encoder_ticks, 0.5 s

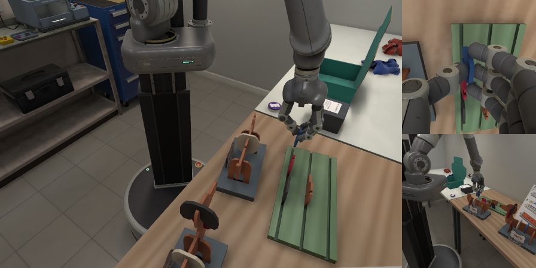R joints -53 33 3 120 -8 20 -5, 343 418 987, 9 15 -98, 52 84 17, 2, tips 0 -12 175, 30 8 177, 0 13 179, -30 8 177. Torso joints 903. Base. Camera 866 41 1465, -74 10 -66, 13 99 1
1441,2421,2077,3417,1958,2271,1989,2,0,-12,175,30,8,177,0,13,179,-30,8,177,903,0,0,2048

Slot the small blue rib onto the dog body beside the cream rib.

1392,2284,1996,3463,1954,2377,2118,0,0,-7,173,30,7,176,0,6,177,-30,7,176,902,0,0,2048
